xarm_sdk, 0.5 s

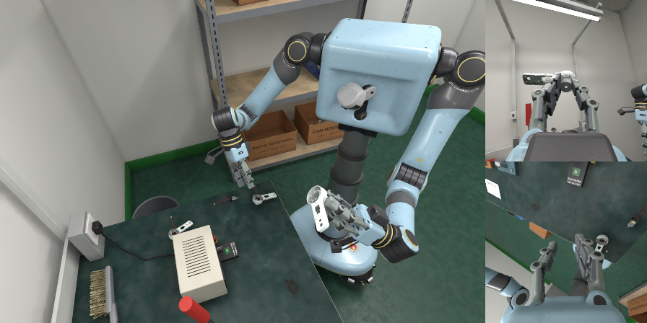R 433 -265 218, 23 40 -89, -42 -78 -46, 34. L 597 11 475, 27 -73 63, -88 -45 -15, 19. Camera 967 66 942, -60 -38 -70, -47 88 -8
right.set_servo_cartesian([433.4, -265.3, 217.8, -152.8, -0.9, -28.6])
right.set_gripper_position(277)
left.set_servo_cartesian([597.3, 11.2, 474.5, -13.3, -49.5, 127.3])
left.set_gripper_position(156)

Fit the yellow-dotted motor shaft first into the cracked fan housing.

right.set_servo_cartesian([407.2, -336.9, 138.6, -168.5, 1.5, -40.1])
left.set_servo_cartesian([639.1, 23.0, 508.9, -8.1, -48.9, 132.4])
left.set_gripper_position(85)
